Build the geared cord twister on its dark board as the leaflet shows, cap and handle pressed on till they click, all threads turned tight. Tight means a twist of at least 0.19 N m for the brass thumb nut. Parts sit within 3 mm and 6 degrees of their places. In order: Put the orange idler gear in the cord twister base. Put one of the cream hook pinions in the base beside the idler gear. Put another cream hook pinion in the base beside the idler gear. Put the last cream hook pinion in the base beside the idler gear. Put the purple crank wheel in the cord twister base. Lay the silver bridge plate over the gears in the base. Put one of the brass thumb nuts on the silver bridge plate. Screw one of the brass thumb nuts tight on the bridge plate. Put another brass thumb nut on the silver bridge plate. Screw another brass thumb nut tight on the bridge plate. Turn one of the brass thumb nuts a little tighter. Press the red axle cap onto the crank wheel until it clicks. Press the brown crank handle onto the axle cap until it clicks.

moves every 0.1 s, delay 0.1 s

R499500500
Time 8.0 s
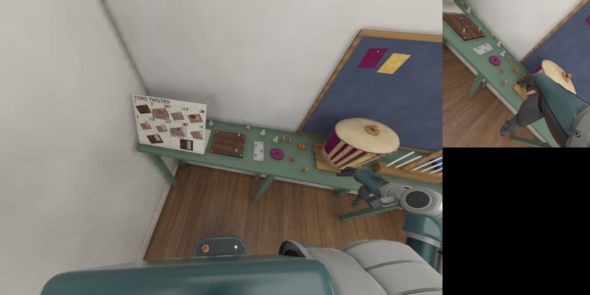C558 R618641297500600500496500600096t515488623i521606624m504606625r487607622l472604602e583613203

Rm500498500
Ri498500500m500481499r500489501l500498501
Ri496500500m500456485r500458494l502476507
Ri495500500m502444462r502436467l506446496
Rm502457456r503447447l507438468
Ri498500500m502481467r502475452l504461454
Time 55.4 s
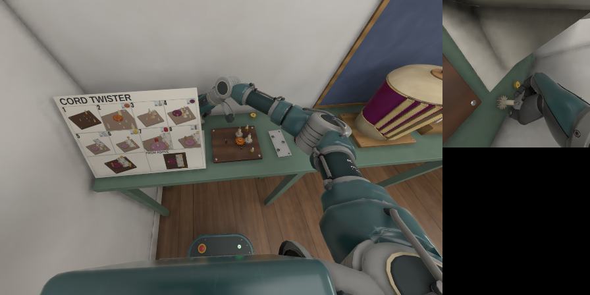C558 R479629375489591541404500472014t515527624i515567625m506544574r490540566l479539559e565579310

hold
hold
Rt500501501i500497500
Rt500504501i500495500
Rt500504500i500495500
Rt500506500i500494500
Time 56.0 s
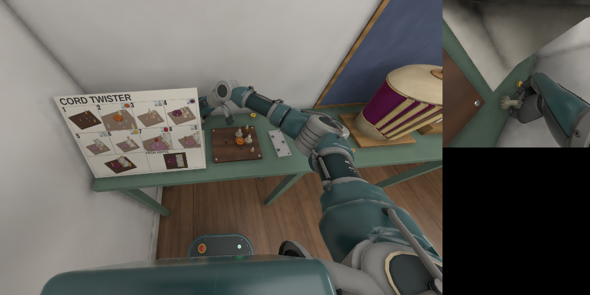C558 R478631375488590541404500472009t515529625i515563626m506544574r490540566l479539559e565581310

Rt500506500i501494500
Ri501494500
Rt500505500i501494500
Rt500502499i500498499
Rt501506498i501494498m500500499r500500499l500500499
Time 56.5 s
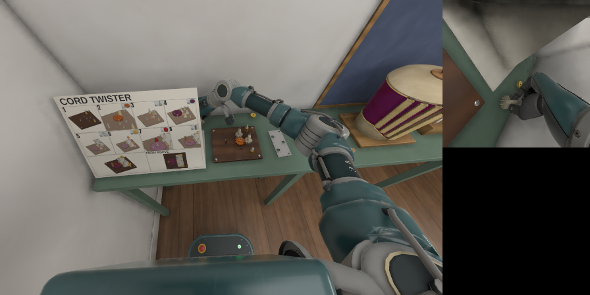C558 R478631375488590541404500472002t515534625i516558626m506544574r490540566l479539559e565581310

Rt501511496i502490496m500500497r500500497l500500497
Rt501513496i502488496
Rt501512496m500500497r500500497
Rm500500497r500500497l501501498
Rm500500497l501501498
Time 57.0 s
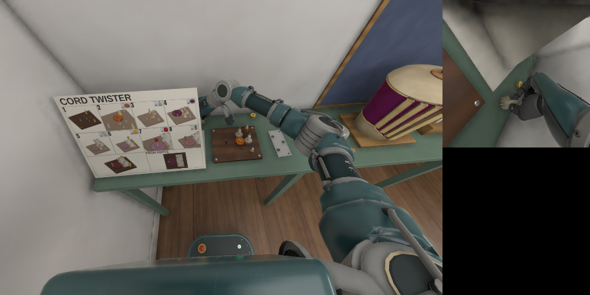C558 R478631375488590541404500472000t515535624i516557626m506544571r490540563l479540556e565581310

Rm500500497r500500497l501501498
R499499499t501511497m500500497r500501497l500500498
R499492499t501509497i501490496m500500497l500500498
R500483498500501500500i501491497m500500497r500501497l500500498
R505476494500503500500m500500497l500501498
R513475489500505500500t501508498i501492498r500501498
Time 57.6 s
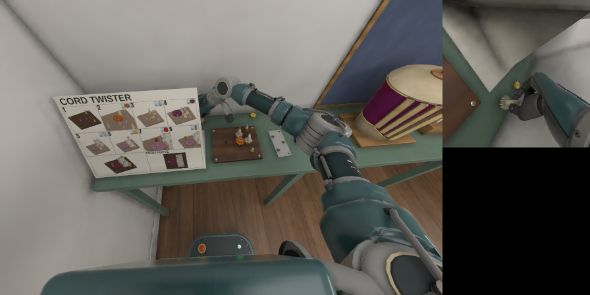C558 R479626374489591541404500474001t515535624i516557625m506544565r490541557l479541552e567578310

R524477482500509501500m500501498e535488491
R534481475499513501500r500502499
R540485469499516502500
R541487467499518502500
R540491465499519501500
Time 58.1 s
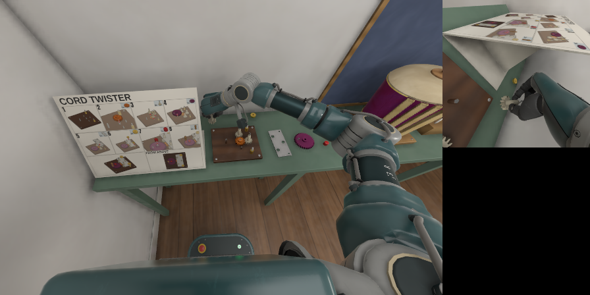C558 R494617363495590542400498494001t515535624i516557626m506545563r490543556l478542551e585573303

R537493463499519501500i501493497m500500501r500500501
R535497461499520501500
R533501460499520501500
R531507465500518500500
R527512471500515500500
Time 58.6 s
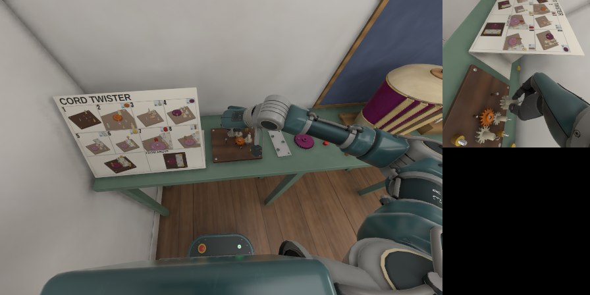C558 R514615344508591541404496528001t515535624i516557625m506545564r490543557l478542551e605572286

R520514480500511500500
R513513488500508500500
R506508494
hold
R499500499500500499500
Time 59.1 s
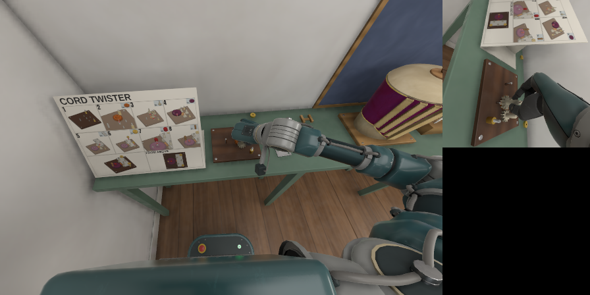C558 R522621337514591540409495542001t515535624i516557625m506545564r490543557l478542551e611573275

hold
hold
hold
R499502499
R498504499500501499500
R498505499500501498500
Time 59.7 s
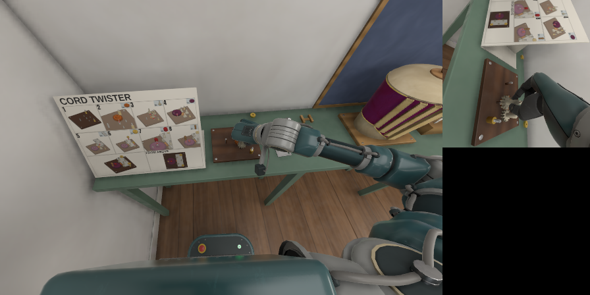C558 R522622337515591540410496543001t515535624i516557625m506545564r490543557l478542551e611574275

R498505499500501498500
R499506499
R499506499
R499505499
R499505499
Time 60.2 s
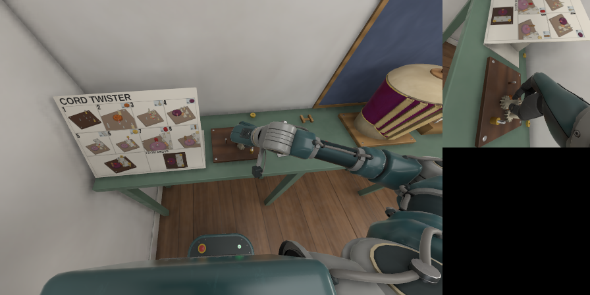C558 R522624337517590539410498544001t515535624i516557625m506545564r490543557l478542551e610575276

R499505499
R499506499
R499505499
R499505499
R499503499
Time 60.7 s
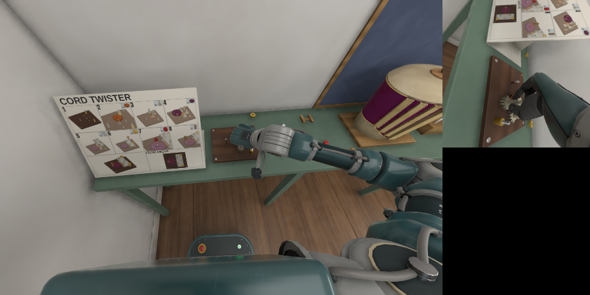C558 R522627337517590539410498544001t515535624i516557625m506545564r490543557l478542551e610577275

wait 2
R499499499t501504499i501496499
Rt500501500i500499500
Rt500499500i500501500
Rt500498500i500501500
Rt500498500i500502500
Rt500497500i499503500
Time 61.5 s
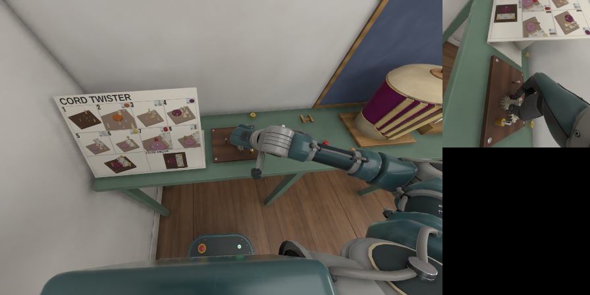C558 R522628337517590539410498544004t515533625i516559626m506545564r490543557l478542551e610577275

Rt500495500i499506500m500499503r500499502l500499502
R499497499i499506500m500500504r500498504l500499503
R499489499m500499507r500499503l500499503
R501480500r500497504l501497503
R504474501499501500500m500500502r500498504l501498503e505483502
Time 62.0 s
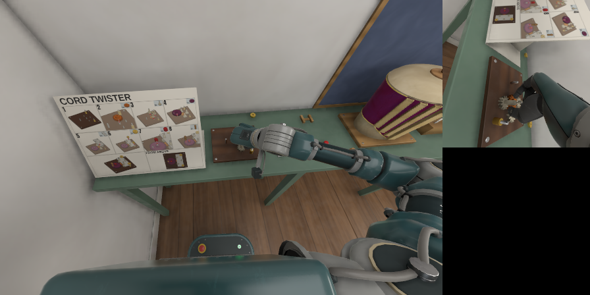C558 R522625337517590539410498544012t515528625i515566626m507544570r490541560l478540554e610576275

R510474503498503501500t500498500i500502500m500500502l501499503
R521480508496505502500t500492500i500508500m500500502
R534488512495506503500t500487500i500513500r500500502l500500502
R546492515493508504500t500483500i500517500m500500502r500501501
R553496514491510505500t500482500i500517500r500501501
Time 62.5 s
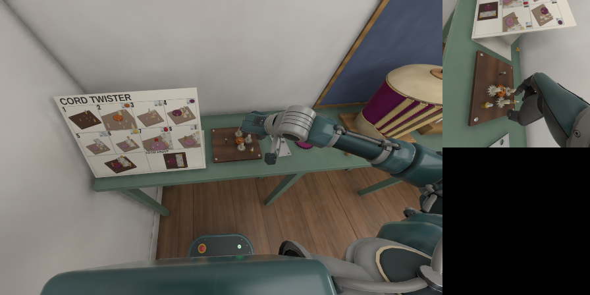C558 R533615341516593533414498550026t515519625i515576626m507544573r490539565l479538558e615568272

R556500512491511506500t500481500i500518500r500501501l500501501
R557505510491511506500t500482499i500518499
R557509508492510505500t500485499i500513499
R557511507492510505500i500507499
R557514506492510506500
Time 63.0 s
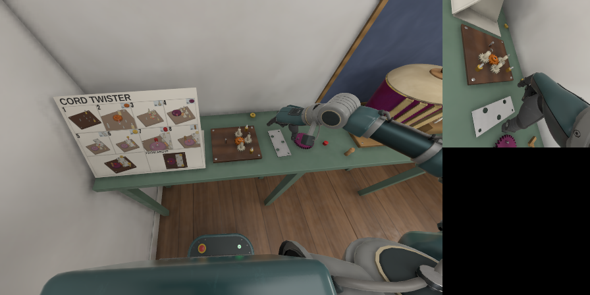C558 R565618346510599513426498567068t514491624i515603625m507544574r490540566l479539559e622557257

R555514506492510506500
R550514505493509506500
R542512504494507505500
R531510502496505503500
R520507501498504502500
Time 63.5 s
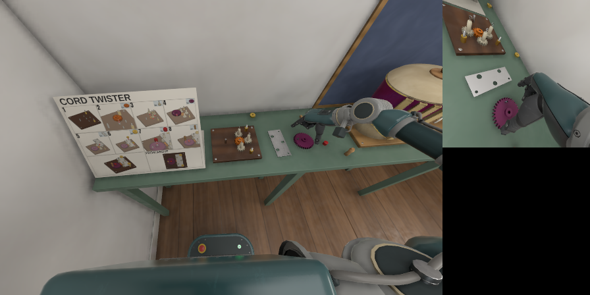C558 R589625348501600501436500577068t515490624i515603625m507544574r490540566l479539559e623556254

R509503500499502501500
hold
hold
hold
hold
R498505499500501499500
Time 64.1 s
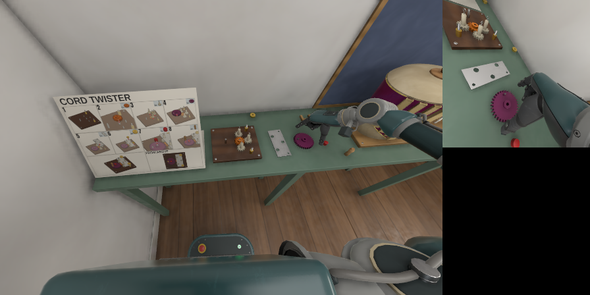C558 R592626348500600500438500578068t515490624i515603625m507544574r490540566l479539559e623557254

R498511498
R498518498500501499500
R498520499
R498518499
R499513499
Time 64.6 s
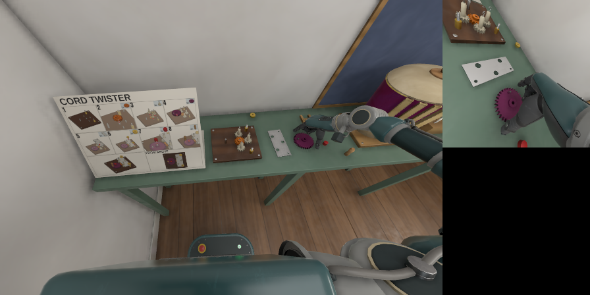C558 R591634348501600500439501579068t515490624i515603625m507544574r490540566l479539559e622559255

R499506499
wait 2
Rt500504501i500496501
Rt500507501i500494501
hold
Rt500504500i500496500
Rt500503500i500496500
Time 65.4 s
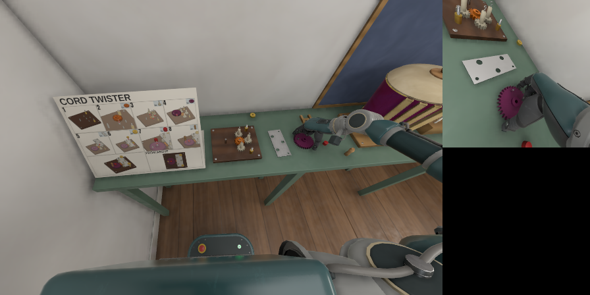C558 R591636348501600500439500579059t515497625i515597626m507544574r490540566l479539559e622560255

Rt500503500
Rt500504500i500496500
Rt500502500i500498500
Rt500508501i500492501m500500498r500500498l500500498
Rt501513501i501487501m500500497r500500497
Rt501514501i501486501l501500497
Rt501515501i501485501m500500497r500500497
Rm500500497r500500497l501501498
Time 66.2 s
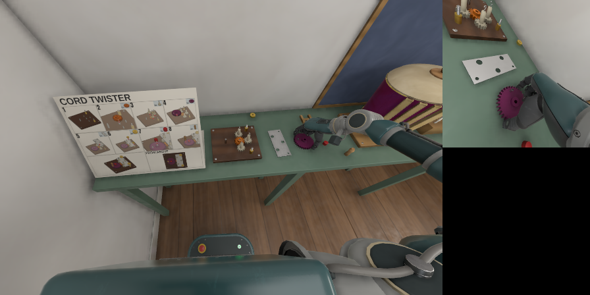C558 R591636348501600500439501579053t515500625i515592626m507544571r491540563l479539557e622560255

Rm500500497l500500498
Rm500500497r499500497l500500498
R499498499
R499491499m500500497r500500497l500501498
R498483499
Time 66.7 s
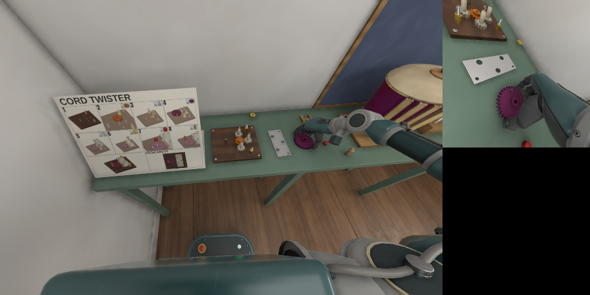C558 R591636348501600500439501579053t515500625i515592626m507544567r490540559l479540554e622560255

R492476498m500500497r500501498l500501498
R483473498
R469473497
R458476497m500501499r500501499l500501499e499497506
R450479496e498499509
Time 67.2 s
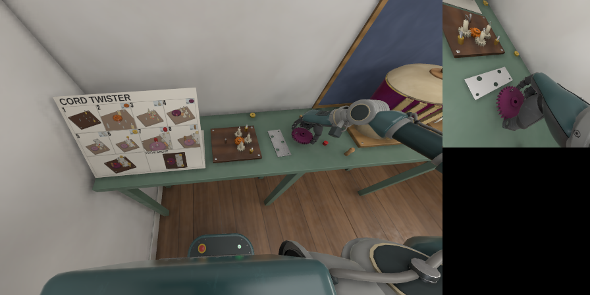C558 R583624347501600500439500579053t515500625i515592626m507544564r490541557l478541552e623557254

R448481496e496502514
R447483495r499501499
R447484496499499501500
R446485496
R446486496
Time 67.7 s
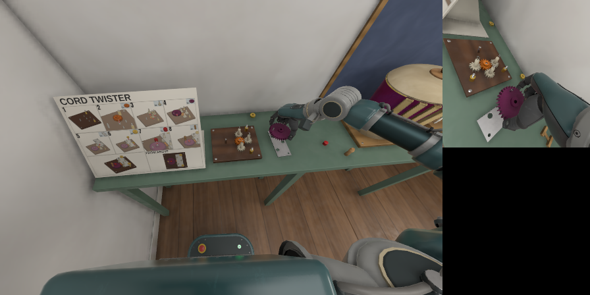C558 R556615346501600499438501579053t515500625i515592626m507545563r490542556l478542551e621559262

R445489495
R445490495
R445494495
R445497496e476512535
R446503496
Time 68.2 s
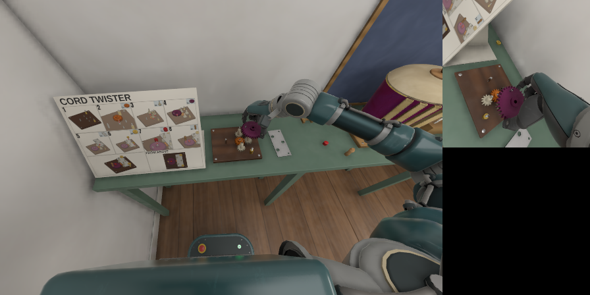C558 R526611344500600499438501579053t515500625i515592626m507545563r489542556l478542551e610567281

R449509497
R459518497501499500500
R470524498
R483523499501499501500
R492518500
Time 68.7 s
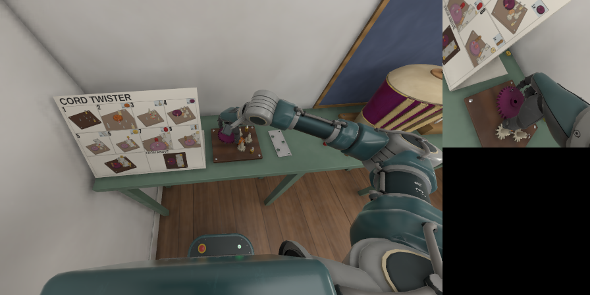C558 R508619344501600500437501578053t515500625i515592626m507545563r489542556l478542551e599574291

R498510500
hold
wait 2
R499501500
R499503501
R498504501499501499500
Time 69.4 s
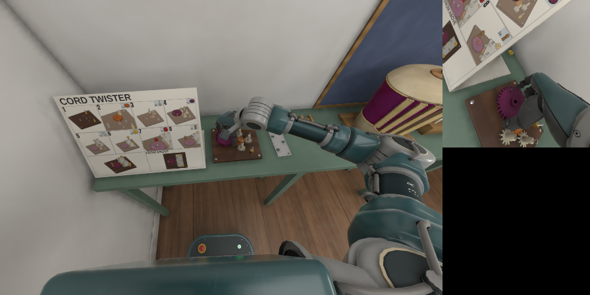C558 R507623344500600500437500578053t515500625i515592626m507545563r489542556l478542551e598577291

R498505501
R499505500500501499500
R500505499
R499505499
R499505499
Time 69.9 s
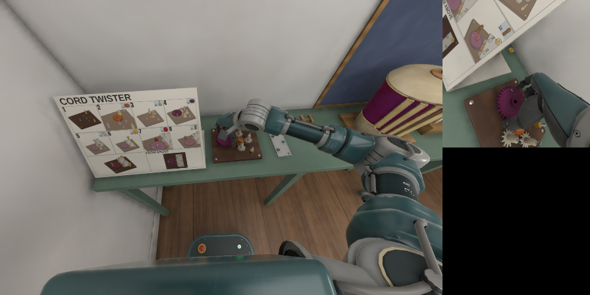C558 R507626345501600500438501579053t515500625i515592626m507545563r489542556l478542551e597578292

R499505499
R499505499
R499505499
R499505499
R499505499
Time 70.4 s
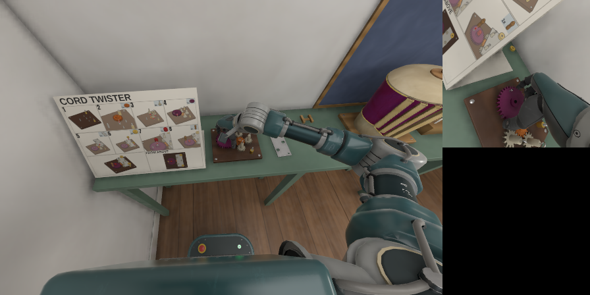C558 R507629345501600500438501579053t515500625i515592626m507545563r489542556l478542551e596579291

R499505499
R499505499
R499505499
R499505499
R499504499
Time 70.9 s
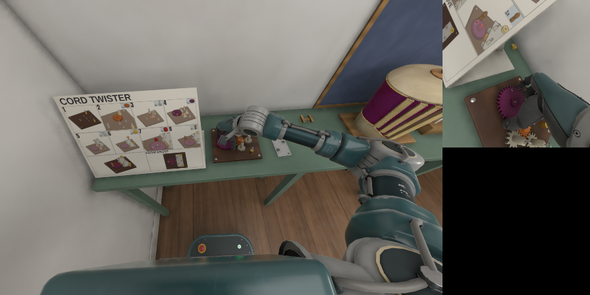C558 R507632345501600500438501579053t515500625i515592626m507545563r489542556l478542551e596581291

R499502499
hold
R499500499
hold
Ri500487501r500501500
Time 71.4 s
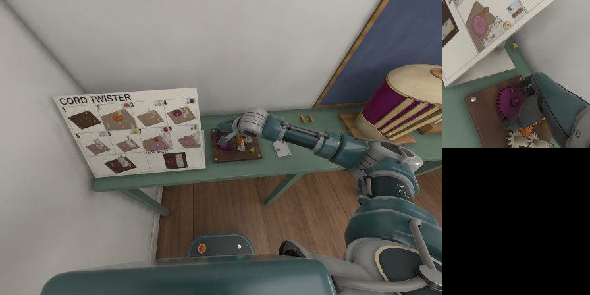C558 R507633345501600500438501579053t515500625i515592626m507545563r489542556l478542551e596581291

Rt500511501i500491501
Rt500503501i500500501m500499503r500500501
Rt500495500i500506500m500498507r500499504l500500501
Rt500489499i500510499m500500508r500498507l501498505
Ri500509498m500500506r500499505l501498507
Rt500492498i500507498m499500505r501497504l500499504
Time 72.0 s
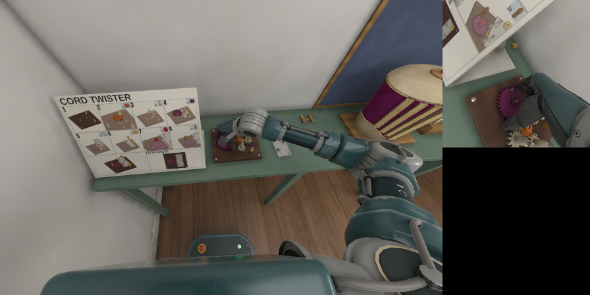C558 R507633345501600500438501579060t515495625i515598626m507543569r490541560l478541553e596581291

Rr500499503l500500502
Rr500499503l500500502
Rm500500501
R500496499
R500487499r500501501l501499501e502491503
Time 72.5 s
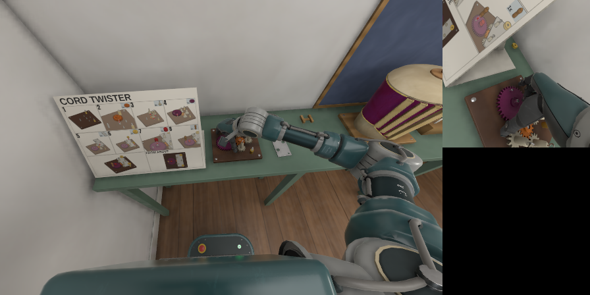C558 R507633345501600500438501579072t515488623i515605624m506543574r490540565l478540559e596581291

R500478495500498500500t500505501i500495501
R503474487500496500500t500510502i500490502
R509475482501492499500t500511501i500489501
R517479482502488499500t500511500i500487496
R526483486502485499500t500510495i500489492
